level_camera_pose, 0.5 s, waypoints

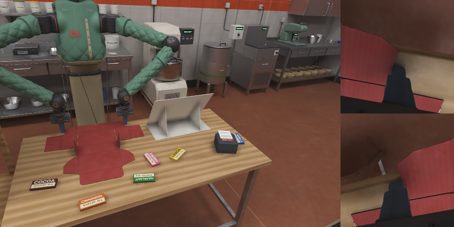R -652 829 1199, -1 100 0, 94 1 35, 0. L -271 829 1338, 1 100 0, 94 -2 35, 0. Base. Camera 841, 3 48 88, 100 -6 0
R337707550499600500594501535000 L432707584501600500594498535000 B500500500

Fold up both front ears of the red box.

R340700551500600500594500535000 L429700583500600500594500535000
